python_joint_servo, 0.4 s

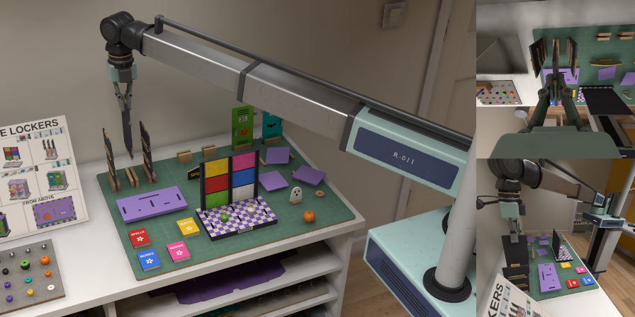R joints -35 97 250 270 1 -96 36, 841 569 273, -1 2 -100, 0 -100 -2, 4. Torso joints 699. Base. Camera -615 860 1095, 75 -33 -57, -39 -92 1
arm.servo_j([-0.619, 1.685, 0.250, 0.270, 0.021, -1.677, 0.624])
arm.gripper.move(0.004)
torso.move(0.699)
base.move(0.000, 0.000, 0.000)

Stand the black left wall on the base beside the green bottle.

arm.servo_j([-0.619, 1.694, 0.248, 0.268, 0.022, -1.686, 0.625])
arm.gripper.move(0.000)
